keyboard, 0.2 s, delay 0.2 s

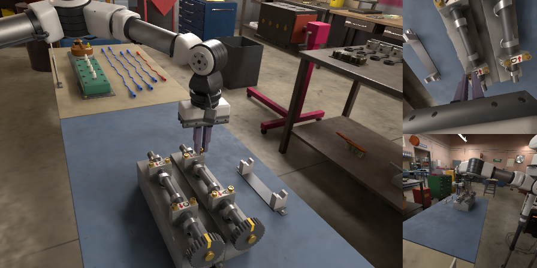R 24 398 586, 0 100 0, -94 0 -33, 9. Base. Camera 530, 3 52 85, 100 -6 0

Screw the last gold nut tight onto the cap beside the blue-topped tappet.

> e4 x9
